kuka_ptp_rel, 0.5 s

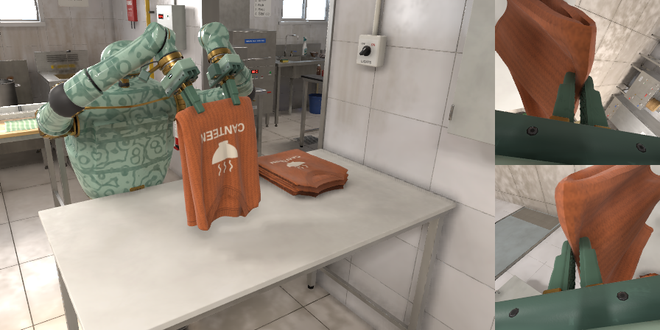R joints 126 9 -68 67 -142 114 102, 637 -11 406, 57 20 -80, -80 -7 -59, 7. L joints 117 18 -53 80 118 -140 18, 625 114 409, 60 -8 -80, 80 8 59, 8. Torso joints 215. Base. Camera 1527 -549 652, -73 58 -36, 62 79 2

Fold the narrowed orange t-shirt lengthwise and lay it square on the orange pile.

R: PTP_REL {A1 5.04, A2 -6.30, A3 -8.01, A4 -6.31, A5 1.11, A6 -4.48, A7 11.24}
R: GRIP(6.8)
L: PTP_REL {A1 -5.71, A2 0.20, A3 10.91, A4 -3.39, A5 -10.13, A6 4.95, A7 -21.11}
L: GRIP(7.3)
